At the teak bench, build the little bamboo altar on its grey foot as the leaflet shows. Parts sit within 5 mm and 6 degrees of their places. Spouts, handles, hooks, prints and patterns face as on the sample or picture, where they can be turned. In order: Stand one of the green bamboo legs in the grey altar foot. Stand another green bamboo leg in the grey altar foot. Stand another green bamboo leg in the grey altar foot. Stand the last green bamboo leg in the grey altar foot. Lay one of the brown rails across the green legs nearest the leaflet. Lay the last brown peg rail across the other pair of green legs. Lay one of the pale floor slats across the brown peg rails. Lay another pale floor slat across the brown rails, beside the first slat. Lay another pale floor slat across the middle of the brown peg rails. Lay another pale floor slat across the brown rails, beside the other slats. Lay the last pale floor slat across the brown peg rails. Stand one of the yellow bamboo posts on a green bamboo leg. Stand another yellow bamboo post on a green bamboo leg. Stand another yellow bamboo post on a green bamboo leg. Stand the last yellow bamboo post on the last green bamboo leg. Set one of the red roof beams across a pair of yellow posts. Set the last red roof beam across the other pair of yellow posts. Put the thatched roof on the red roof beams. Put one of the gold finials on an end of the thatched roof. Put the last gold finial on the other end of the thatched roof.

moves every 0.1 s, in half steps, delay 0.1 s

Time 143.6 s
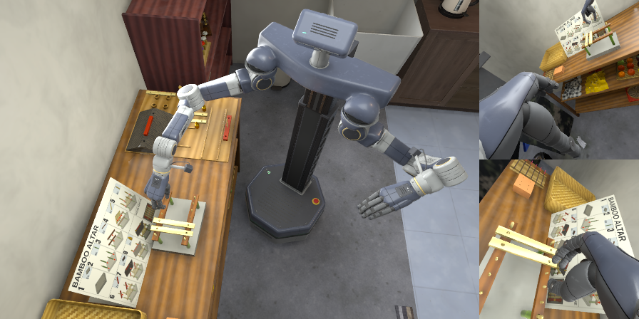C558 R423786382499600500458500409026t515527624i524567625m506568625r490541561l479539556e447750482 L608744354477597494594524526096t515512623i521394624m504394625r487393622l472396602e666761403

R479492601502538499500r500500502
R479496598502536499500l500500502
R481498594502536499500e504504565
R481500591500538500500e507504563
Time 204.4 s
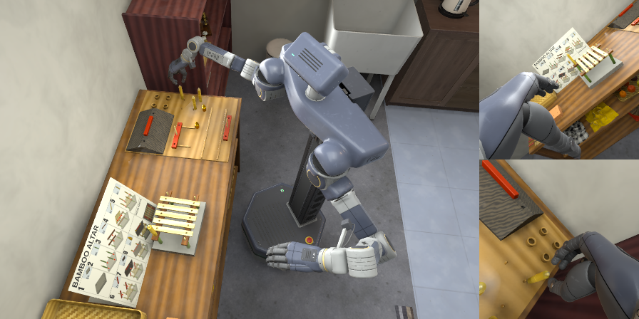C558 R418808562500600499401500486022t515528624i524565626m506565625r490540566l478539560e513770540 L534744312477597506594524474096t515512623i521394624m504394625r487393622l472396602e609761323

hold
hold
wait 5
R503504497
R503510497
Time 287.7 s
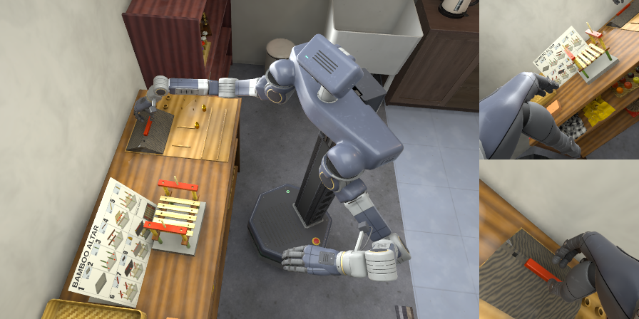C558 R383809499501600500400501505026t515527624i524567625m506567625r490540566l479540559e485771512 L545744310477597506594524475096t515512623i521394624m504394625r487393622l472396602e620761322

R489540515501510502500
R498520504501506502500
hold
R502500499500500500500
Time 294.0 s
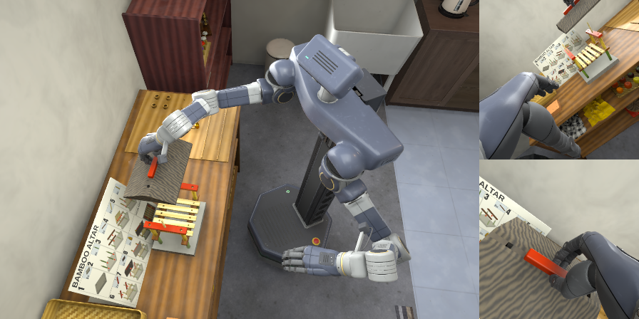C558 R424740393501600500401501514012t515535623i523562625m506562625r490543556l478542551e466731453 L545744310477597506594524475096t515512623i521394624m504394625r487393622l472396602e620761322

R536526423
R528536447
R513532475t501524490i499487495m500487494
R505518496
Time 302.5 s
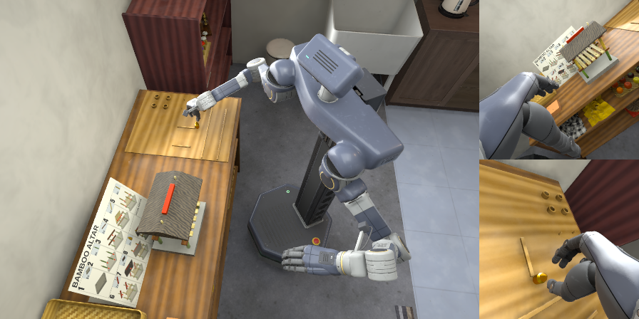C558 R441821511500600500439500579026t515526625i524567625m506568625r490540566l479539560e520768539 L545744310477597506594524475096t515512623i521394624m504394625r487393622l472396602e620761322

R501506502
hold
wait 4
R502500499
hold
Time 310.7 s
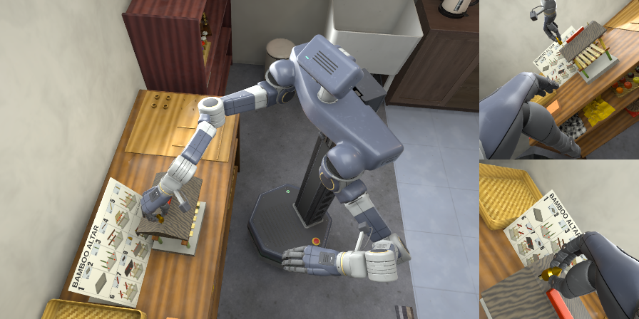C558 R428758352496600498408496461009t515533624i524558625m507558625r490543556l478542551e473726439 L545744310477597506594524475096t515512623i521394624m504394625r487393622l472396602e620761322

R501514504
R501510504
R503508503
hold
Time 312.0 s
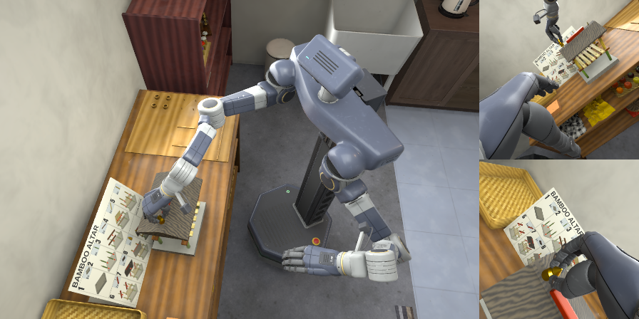C558 R428762352496600497408495462009t515534624i524557625m507558625r490543556l478542551e472729440 L545744310477597506594524475096t515512623i521394624m504394625r487393622l472396602e620761322

R501520502500500500500
R503516503
R501514504
hold
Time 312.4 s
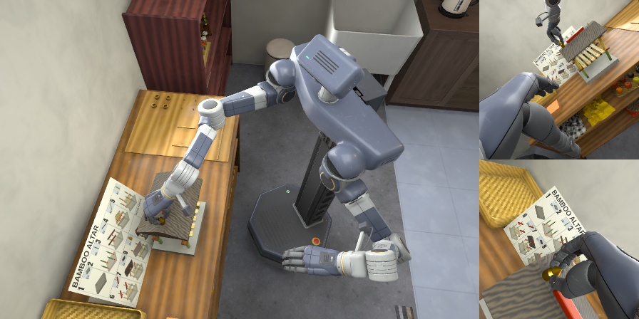C558 R428764352495600497408494461009t514534624i525557625m507558625r490543556l478542551e472730440 L545744310477597506594524475096t515512623i521394624m504394625r487393622l472396602e620761322

hold
R500506503t501505499r500499501
R500500503t501504499i499498500m500498500l500500501
R501498504t500501500i500499500m500499500r499500500 L500498503
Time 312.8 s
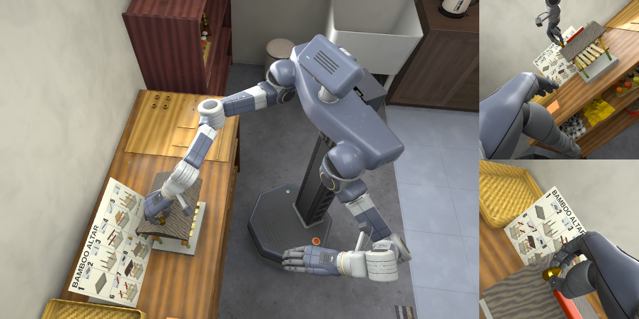C558 R428764352495600498408494461009t514534624i525557625m507558625r490543556l478542551e472730440 L545744310477597506594524475096t515512623i521394624m504394625r487393622l472396602e620761322

R501500504t500499500i500501500m500501500r500501499l500500499
R501500504t500498500i500502500m500503500l500500499
Rt500497500i500504500m500504500
Rt500496500i500505500m500505500
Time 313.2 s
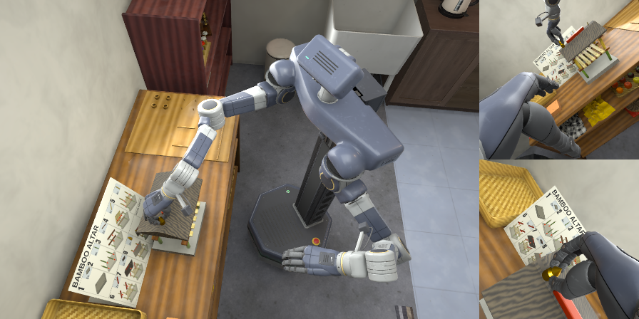C558 R428764352495600498408495461012t514532624i525559625m507559625r490543556l478542551e472730440 L545744310477597506594524475096t515512623i521394624m504394625r487393622l472396602e620761322

Rt500493500i500509500m500507500r500498504l500500501
Rt501495500i499508500l501498505
Rt501498500i499504500r500498507l501498504
Rr500500504l501498506
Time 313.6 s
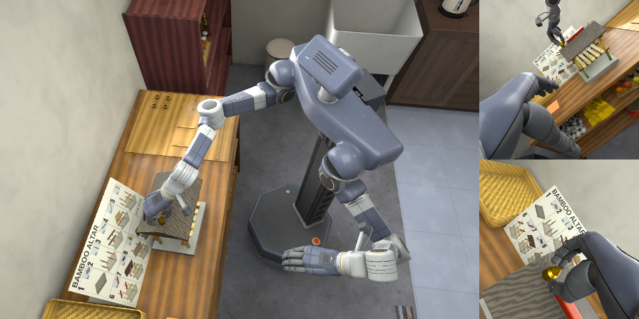C558 R428764352495600498408495462026t515526624i524568625m507566625r490541559l478540553e472730440 L545744310477597506594524475096t515512623i521394624m504394625r487393622l472396602e620761322

R503496503r500500504
R501490504l500500504
R500478503r500500502
R500462503r500500502e506476495
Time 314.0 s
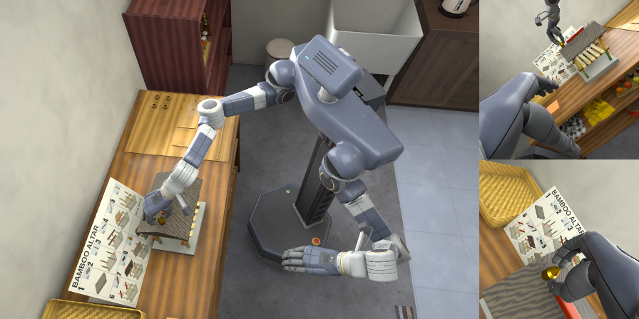C558 R428763352495600498408495462026t515526624i524568625m507567625r490541564l478539559e472730440 L545744310477597506594524475096t515512623i521394624m504394625r487393622l472396602e620761322

R504444505m500501500e508466493
R503426516500498500500t500499500r500499501e504460505
R503418534500496500500
R504440568500494500500
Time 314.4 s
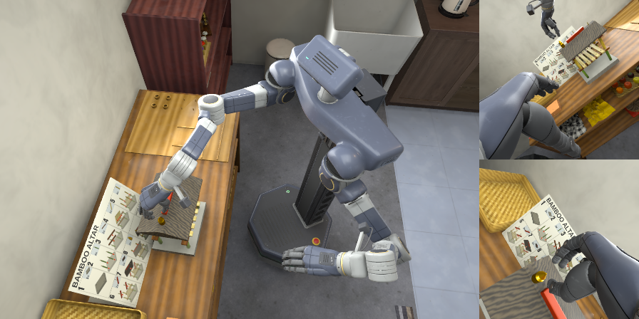C558 R428750354495600498408495461027t515526624i524568625m507568625r490541566l478540559e473723440 L545744310477597506594524475096t515512623i521394624m504394625r487393622l472396602e620761322

R508472597500492500500
R508494613499492498500
R509506614500490497500e467520608
R510514611502490499500e478520612
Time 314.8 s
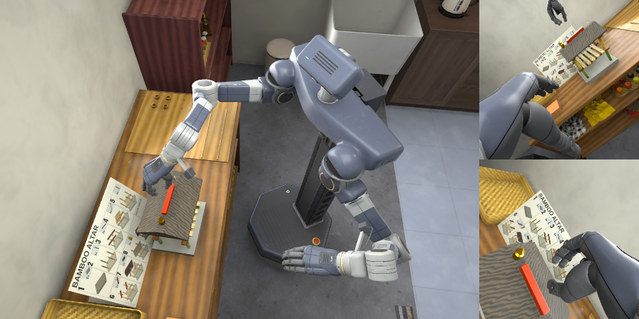C558 R430744374495600497411494455027t515525624i524568625m507568625r490540566l478540559e466722458 L545744310477597506594524475096t515512623i521394624m504394625r487393622l472396602e620761322

R511518610502490499500
R511520610500488497500
R508520610500488497500
R507524611502488499500e514538604 Le497500500
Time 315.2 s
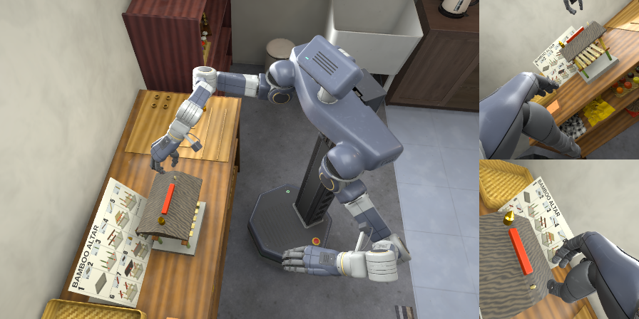C558 R433748397496600497415495448027t515525624i524568625m507568625r490540566l478540559e463728482 L545744310477597506594524475096t515512623i521394624m504394625r487393622l472396602e620761322

R508526610502488499500e523540602
R510528608502488499500e532542597
R510528606502486499500e540544595
R510528606500486497500e549546590
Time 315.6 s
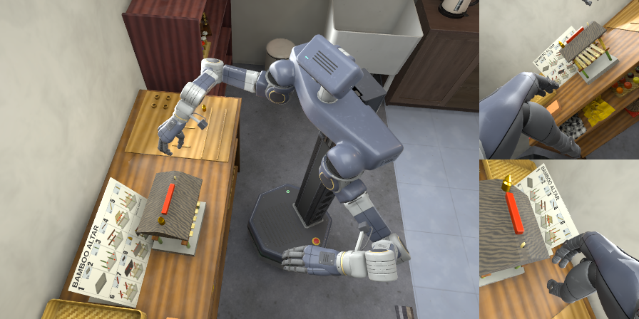C558 R435754420496600497420495441027t515525624i524568625m507568625r490540566l478540559e469737504 L545744310477597506594524475096t515512623i521394624m504394625r487393622l472396602e620761322

R509530607500488497500e557548583
R507532605502488499500e563548575
R509532604502486499500e567550564
R509534604502486499500e573548559
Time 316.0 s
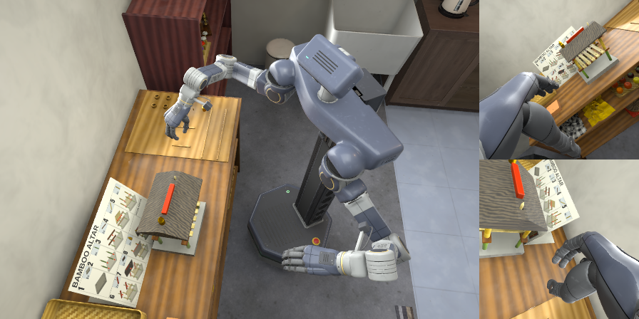C558 R438761443498600497426496433027t515525624i524568625m507568625r490540566l478540559e482748523 L545744310477597506594524475096t515512623i521394624m504394625r487393622l472396602e620761322

R509536604502488499500e575544552
R510536603502488499500e574542542
R509536601502486499500e572538533
R509538601502486499500
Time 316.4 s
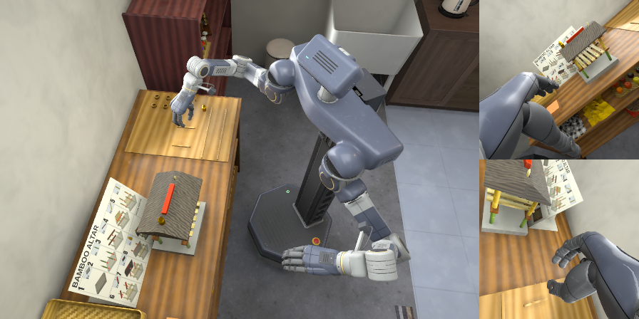C558 R441768465499600497433497426027t515525624i524568625m507568625r490540566l478540559e499759534 L545744310477597506594524475096t515512623i521394624m504394625r487393622l472396602e620761322

R509542601502486499500
R509542601503486500500
R508542600503488500500
R509544598502488499500e550518509
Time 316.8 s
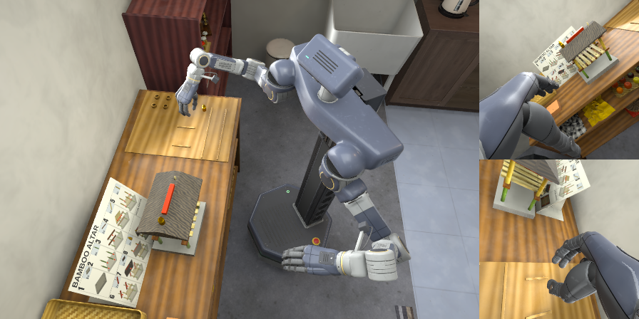C558 R443778487499600498441498420027t515525624i524568625m507568625r490540566l478540559e514767537 L545744310477597506594524475096t515512623i521394624m504394625r487393622l472396602e619761322

R508546597500488500500e543510507
R508550597501488502500e535510504
R509552596503488500500e527508503
R509554593502488499500e518504503
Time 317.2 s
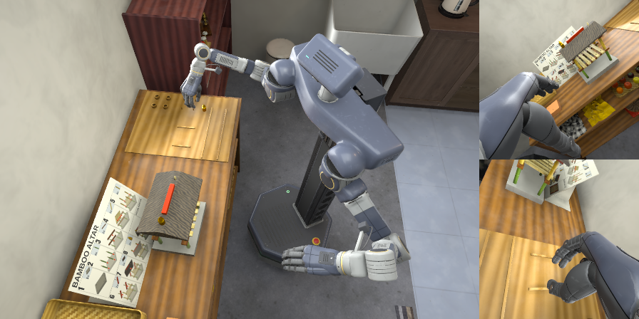C558 R445788508499600498448498415027t515525624i524568625m507568625r490540566l478540559e524770538 L545744310477597506594524475096t515512623i521394624m504394625r487393622l472396602e619761322

R508556591502488499500e513502502
R508562588503488500500e508500501
R507566584503490500500e503500500
R506574577501490502500e496500498
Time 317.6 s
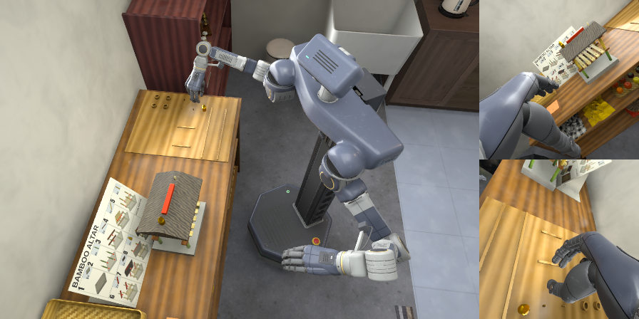C558 R448802528500600499455499410027t515525624i524568625m507568625r490540566l478540559e527771539 L545744310477597506594524475096t515512623i521394624m504394625r487393622l472396602e619761322

R505578567501490502500e490502498
R504572547503492500500
R504562529503494500500
R502540511
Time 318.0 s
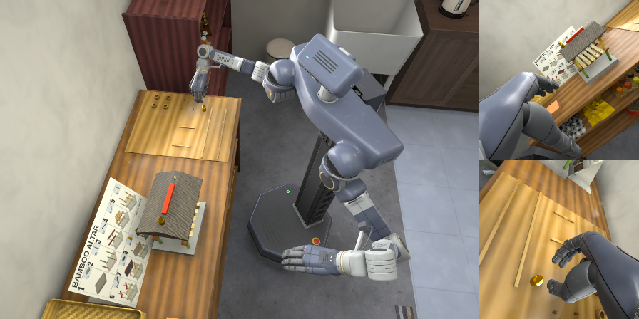C558 R449818540500600499461500408027t515525624i524568625m507568625r490540566l478540559e525771538 L545744310477597506594524475096t515512623i521394624m504394625r487393622l472396602e619761322

R503520503
R503508500
R503502500500500500500
hold
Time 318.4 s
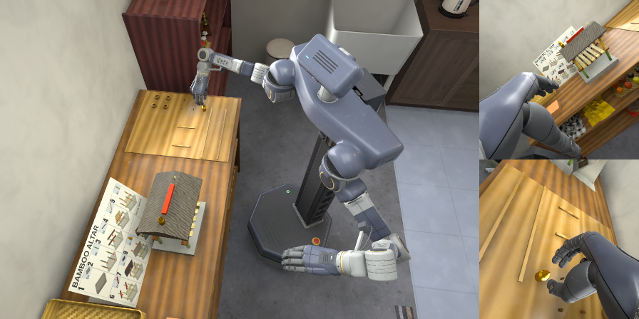C558 R449822541500600500462500408027t515525624i524568625m507568625r490540566l478540559e525773537 L545744310477597506594524475096t515512623i521394624m504394625r487393622l472396602e619761322

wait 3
R502498499
hold
R502498499
hold
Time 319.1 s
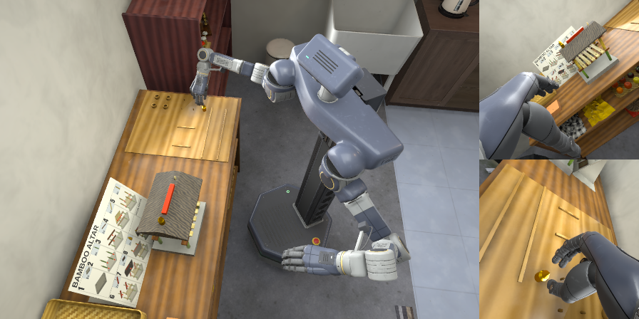C558 R449822541500600500462500408027t515525624i524568625m507568625r490540566l478540559e524773537 L545744310477597506594524475096t515512623i521394624m504394625r487393622l472396602e619761322

hold
R503504500
R503512500
R503524500
R502532499
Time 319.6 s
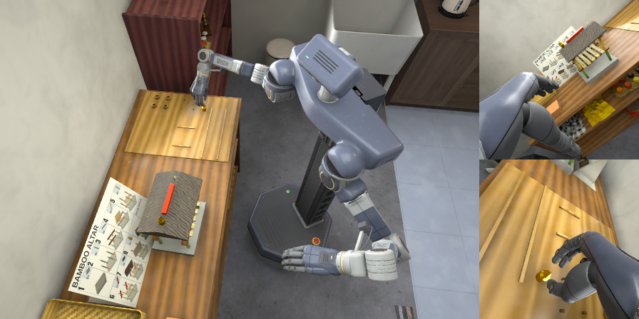C558 R449824541500600500462500408027t515525624i524568625m507568625r490540566l478540559e525773536 L545744310477597506594524475096t515512623i521394624m504394625r487393622l472396602e619761322

R502532499
R503528500
R503520500
R501512502t500503500i500496500m500496500
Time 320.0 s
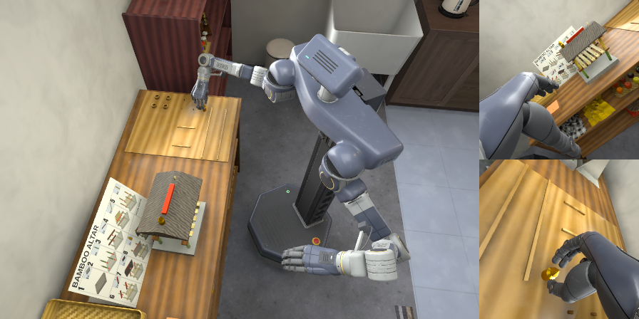C558 R449831540500600500462500408027t515525624i524568625m507568625r490540566l478540559e524775535 L545744310477597506594524475096t515512623i521394624m504394625r487393622l472396602e619761322

Rt500511500i500489500m500489500
R502502499t500507500i500494500m500494500
Rt500505499i500498499m499498499r500500499l501500499
Rt500501500i500497500m500497500r500500501l501500500
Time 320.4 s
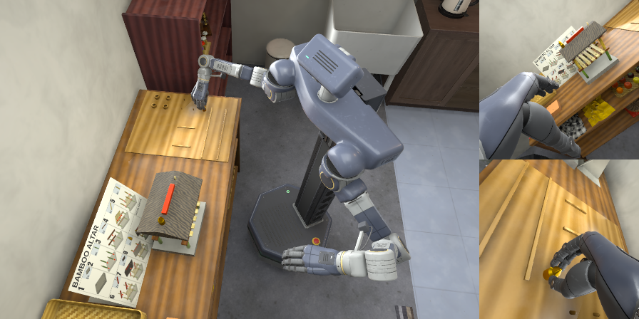C558 R449832540500600500462500407012t515533624i524560625m507560625r490540566l478540559e524776534 L545744310477597506594524475096t515512623i521394624m504394625r487393622l472396602e619761322

Rt500503500
R501498502r500500501
Rt500501499i500500499m500499499
Rt501506498i499498499m499498498r500500498l500500499
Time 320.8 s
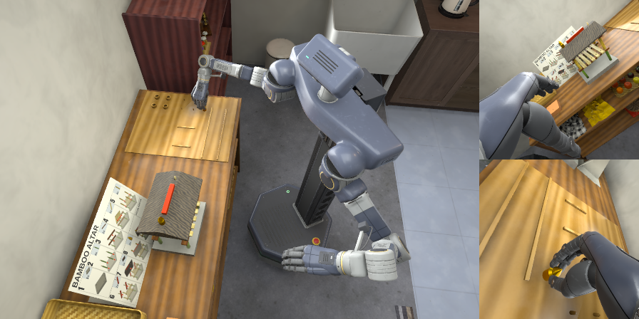C558 R449832540500600500462500408011t515533625i524558626m507559626r490540566l479540559e524776534 L545744310477597506594524475096t515512623i521394624m504394625r487393622l472396602e619761322

Rt501508497i499497498m499497497r500500497l500500497
R503490500i499497499
R503478497t501505499m500496499r500500497e507492508
R501452483500502500500t500503499m500497499r500500497l500500498e515490511
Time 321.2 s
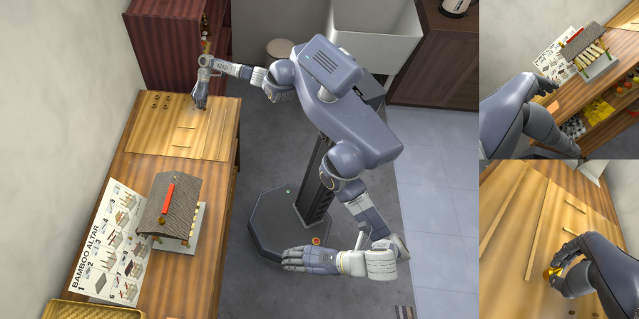C558 R449831540500600500462500408009t515535623i524559625m506559625r490540564l479540557e524776534 L545744310477597506594524475096t515512623i521394624m504394625r487393622l472396602e619761322

R500430463500504500500l500500498e519496507
R498422443498506501500t500504499r500500497l500501498e521502503
R499424429498508501500t500505499l500501498e517504501
R497428420500510500500t500506499r499501498e510504499
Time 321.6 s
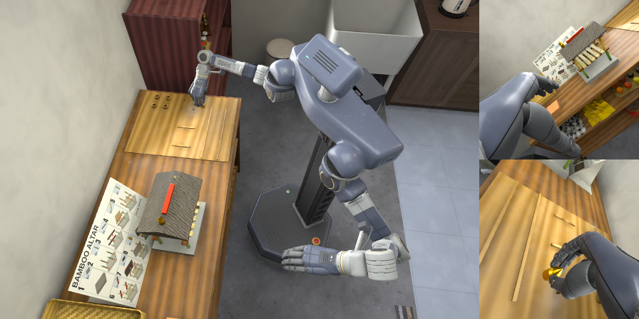C558 R448816531500600500459500409010t515534624i524558625m506559625r491540560l479540554e527775536 L545744310477597506594524475096t515512623i521394624m504394625r487393622l472396602e619761322

R496432416499510498500t500505499l500501498e502502499
R497434415497508500500i500498500
R499436413498508501500r500501499
R497438412498510501500t501504499m500497499
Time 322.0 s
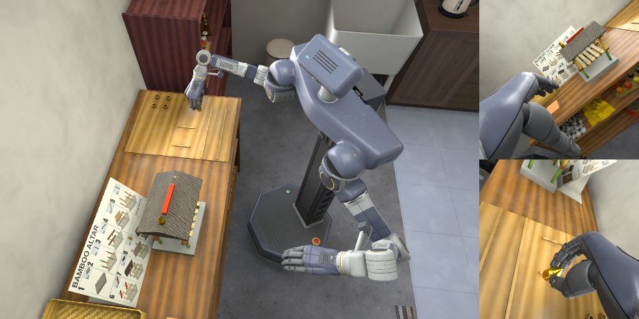C558 R447802513500600500453500412010t515534624i524558625m506559625r490541559l478541552e528775536 L545744310477597506594524475096t515512623i521394624m504394625r487393622l472396602e619761322

R496440410497512500500
R498442409497512500500e469486501
R496444408498510501500e462480502
R498446409498510501500e453478498
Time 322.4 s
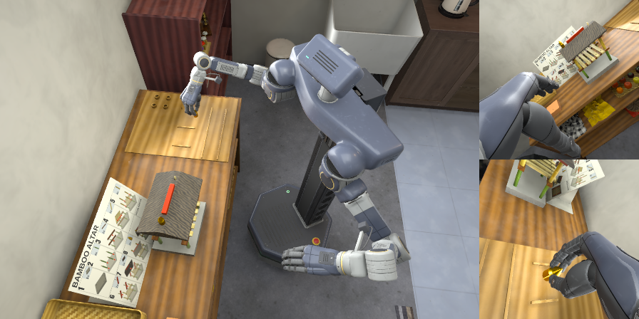C558 R445789493499600499446499416010t515534624i524558626m506559625r490542558l478541552e523774536 L545744310477597506594524475096t515512623i521394624m504394625r487393622l472396602e619761322

R498446409497512500500e445474495
R496446408497512500500e438472490
R496448405498510501500e432466486
R498450406498510501500e428458481
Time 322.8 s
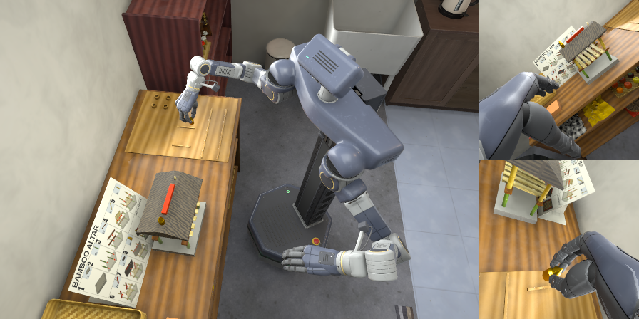C558 R443777472499600498439498421010t515534624i524558626m506559625r490542558l478541552e511768535 L545744310477597506594524475096t515512623i521394624m504394625r487393622l472396602e619761322

R498450406498512501500
R496450405497512500500
R496452405497510500500
R496454405498510501500
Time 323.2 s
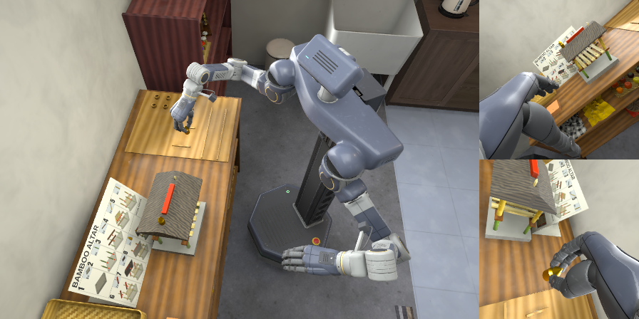C558 R441766451498600498433497426010t515534624i524558626m506559625r490542558l478541552e494759530 L545744310477597506594524475096t515512623i521394624m504394625r487393622l472396602e619761322

R498456403498510501500e428442439
R497456402498510501500e434442433
R497458402498510501500e439444421
R497462402500510500500e446448414
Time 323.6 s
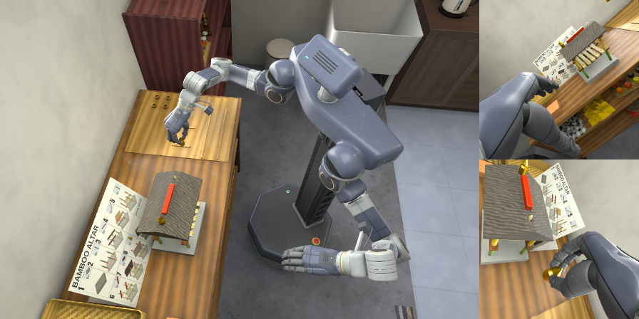C558 R439757429498600498428497431010t515534624i524558626m506559625r490542558l478541552e478747517 L545744310477597506594524475096t515512623i521394624m504394625r487393622l472396602e620761322

R495468400500510500500e455452412
R495474398498508501500e464456407
R497480402498508501500
R498500419498506501500t500505499i499497499
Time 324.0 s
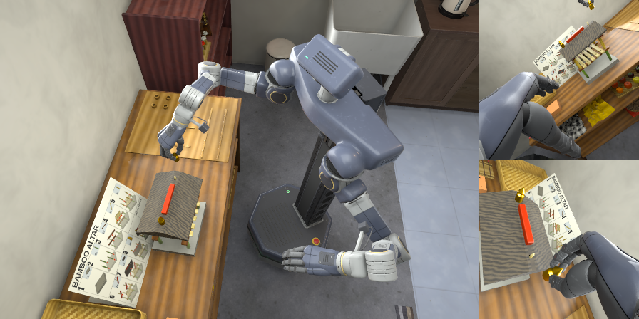C558 R437750407498600498423497436010t515534624i524558626m506559625r490542558l478541552e467736498 L545744310477597506594524475096t515512623i521394624m504394625r487393622l472396602e620761322

R500518442498506501500t500506498i499496498r500501499
R499522472t500507498
R499516493t500504499i499498499
R500508503
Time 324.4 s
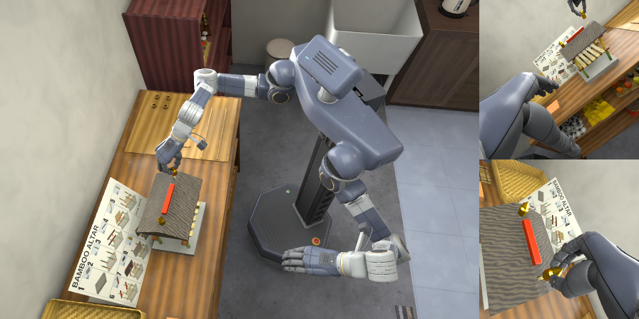C558 R436754396497600498421497439009t515534624i524558625m506559625r490542557l478541552e464734486 L545744310477597506594524475096t515512623i521394624m504394625r487393622l472396602e620761322

R503502503498500501500
Rr500500501l500500501
hold
R501498504
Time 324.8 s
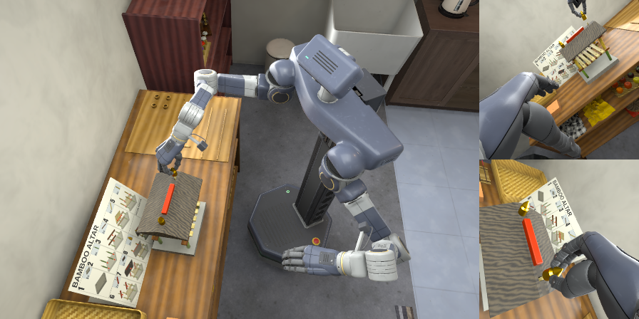C558 R436754395497600497421496439010t514534624i523558625m506559625r490542558l478541553e464735486 L545744310477597506594524475096t515512623i521394624m504394625r487393622l472396602e620761322

hold
R501498507
R501498507
hold
hold
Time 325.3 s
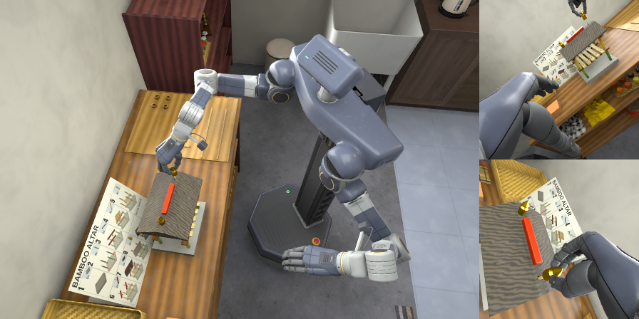C558 R436754396497600497421496439010t514534624i523558625m506559625r490542558l478541553e464735486 L545744310477597506594524475096t515512623i521394624m504394625r487393622l472396602e620761322

R500502503501500502500
R500506503
R501512502501500504500
R503516500502500506500
